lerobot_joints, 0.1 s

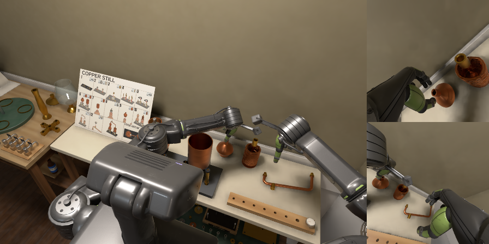R joints 120 53 -100 106 -102 82 -118, 517 -243 263, 0 -1 -100, 99 -15 0, 65, tips 15 7 125, 24 87 125, 6 87 125, -10 41 66, -21 39 60. L joints 90 -7 -87 44 53 -76 51, 659 -37 123, 0 18 -98, -100 0 0, 33, tips 15 -23 125, 24 -70 125, 7 -71 125, -10 -40 66, -21 -39 60. Torso joints 409. Base. Camera -141 -159 909, 69 29 -67, 39 -92 1
{"right_j1.pos": 120.0, "right_j2.pos": 52.8, "right_j3.pos": -99.6, "right_j4.pos": 106.4, "right_j5.pos": -101.8, "right_j6.pos": 81.6, "right_j7.pos": -117.6, "right_grip.pos": 68, "right_thumb_x.pos": 15.2, "right_thumb_y.pos": 6.9, "right_thumb_z.pos": 124.6, "right_index_x.pos": 24.0, "right_index_y.pos": 86.6, "right_index_z.pos": 125.4, "right_middle_x.pos": 6.3, "right_middle_y.pos": 86.8, "right_middle_z.pos": 125.2, "right_ring_x.pos": -9.7, "right_ring_y.pos": 40.6, "right_ring_z.pos": 66.3, "right_little_x.pos": -21.3, "right_little_y.pos": 38.7, "right_little_z.pos": 59.7, "left_j1.pos": 90.1, "left_j2.pos": -7.4, "left_j3.pos": -86.7, "left_j4.pos": 43.6, "left_j5.pos": 52.6, "left_j6.pos": -76.5, "left_j7.pos": 51.3, "left_grip.pos": 34, "left_thumb_x.pos": 15.0, "left_thumb_y.pos": -23.0, "left_thumb_z.pos": 124.5, "left_index_x.pos": 23.5, "left_index_y.pos": -70.4, "left_index_z.pos": 125.2, "left_middle_x.pos": 6.5, "left_middle_y.pos": -70.8, "left_middle_z.pos": 125.4, "left_ring_x.pos": -9.9, "left_ring_y.pos": -40.2, "left_ring_z.pos": 66.2, "left_little_x.pos": -21.2, "left_little_y.pos": -39.3, "left_little_z.pos": 59.8, "t1.pos": 409.0, "forward.pos": 0.0, "left.pos": 0.0, "turn_left.pos": 0.0}

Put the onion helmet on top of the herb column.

{"right_j1.pos": 120.0, "right_j2.pos": 52.8, "right_j3.pos": -99.6, "right_j4.pos": 106.4, "right_j5.pos": -101.8, "right_j6.pos": 81.5, "right_j7.pos": -117.6, "right_grip.pos": 68, "right_thumb_x.pos": 15.2, "right_thumb_y.pos": 7.1, "right_thumb_z.pos": 124.6, "right_index_x.pos": 24.0, "right_index_y.pos": 86.6, "right_index_z.pos": 125.4, "right_middle_x.pos": 6.3, "right_middle_y.pos": 87.4, "right_middle_z.pos": 125.2, "right_ring_x.pos": -9.7, "right_ring_y.pos": 40.6, "right_ring_z.pos": 66.4, "right_little_x.pos": -21.1, "right_little_y.pos": 38.7, "right_little_z.pos": 59.8, "left_j1.pos": 89.7, "left_j2.pos": -7.4, "left_j3.pos": -86.8, "left_j4.pos": 43.6, "left_j5.pos": 52.3, "left_j6.pos": -76.1, "left_j7.pos": 51.5, "left_grip.pos": 34, "left_thumb_x.pos": 15.2, "left_thumb_y.pos": -23.1, "left_thumb_z.pos": 124.6, "left_index_x.pos": 24.0, "left_index_y.pos": -70.5, "left_index_z.pos": 125.2, "left_middle_x.pos": 6.5, "left_middle_y.pos": -70.5, "left_middle_z.pos": 125.0, "left_ring_x.pos": -9.9, "left_ring_y.pos": -40.2, "left_ring_z.pos": 66.4, "left_little_x.pos": -21.4, "left_little_y.pos": -39.3, "left_little_z.pos": 59.7, "t1.pos": 409.0, "forward.pos": 0.0, "left.pos": 0.0, "turn_left.pos": 0.0}
